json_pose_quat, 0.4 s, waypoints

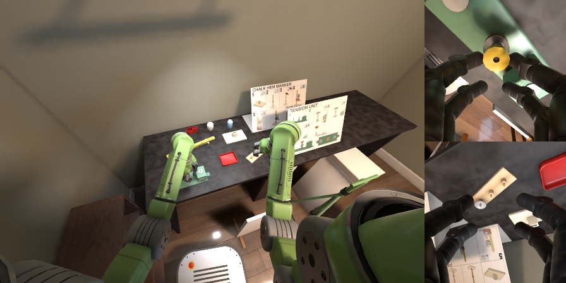R 502 -321 187, 38 -10 -92, 26 96 0, 44, tips 18 -30 147, 18 30 146, -18 30 146, -18 -30 146. L 487 53 81, -1 1 -100, 83 -55 -1, 24, tips 18 21 147, 18 -20 147, -18 -16 147, -18 17 146. Base. Head -8 50. Camera 109 -12 783, 64 -9 -77, -14 -99 0
{"right": {"position": [0.502, -0.321, 0.187], "rotation": [0.199, 0.131, 0.971, -0.025], "gripper": 0.044, "thumb": [0.018, -0.030, 0.147], "index": [0.018, 0.030, 0.146], "middle": [-0.018, 0.030, 0.146], "ring": [-0.018, -0.030, 0.146]}, "left": {"position": [0.487, 0.053, 0.081], "rotation": [0.004, -0.881, -0.473, 0.001], "gripper": 0.024, "thumb": [0.018, 0.021, 0.147], "index": [0.018, -0.020, 0.147], "middle": [-0.018, -0.016, 0.147], "ring": [-0.018, 0.017, 0.146]}, "base": [0.000, 0.000, 0.000], "head": [-0.141, 0.872]}

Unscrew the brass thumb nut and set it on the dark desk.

{"right": {"position": [0.502, -0.320, 0.186], "thumb": [0.018, -0.031, 0.147], "index": [0.018, 0.030, 0.147], "middle": [-0.018, 0.030, 0.147], "ring": [-0.018, -0.030, 0.147]}, "left": {"position": [0.502, 0.051, 0.082], "rotation": [0.001, -0.604, -0.797, 0.001], "gripper": 0.007, "thumb": [0.018, 0.008, 0.141], "index": [0.018, -0.003, 0.140], "middle": [-0.018, -0.004, 0.140], "ring": [-0.018, 0.004, 0.140]}}
